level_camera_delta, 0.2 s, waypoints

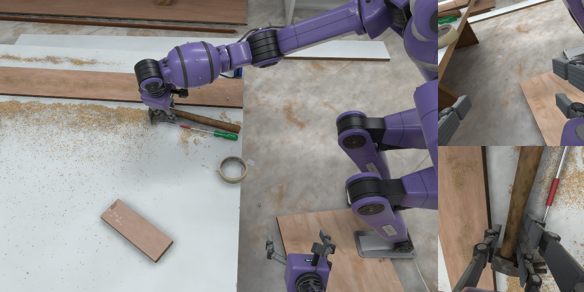R -172 845 770, 7 94 33, -30 34 -89, 35. L 215 881 321, 2 56 83, 100 3 -5, 128. Camera 1194, 0 81 59, 100 -1 0

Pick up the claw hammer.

R500500500500500500465
